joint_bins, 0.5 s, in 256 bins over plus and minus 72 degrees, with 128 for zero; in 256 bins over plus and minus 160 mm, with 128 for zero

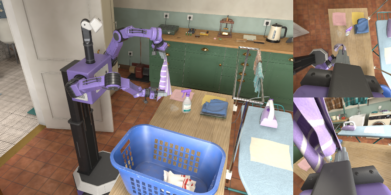R joints 114 3 50 104 -14 69 -67, 573 115 1108, 87 46 -17, 47 -88 0, 2. L joints 154 -13 20 53 17 -126 138, 544 134 1391, 14 48 -87, 96 -27 0, 2. Torso joints 841. Base. Camera 962 -1373 2032, -29 80 -53, 94 33 -1

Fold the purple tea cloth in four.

132 135 128 134 133 114 128 0 137 138 136 146 111 148 104 0 128 128 128 128
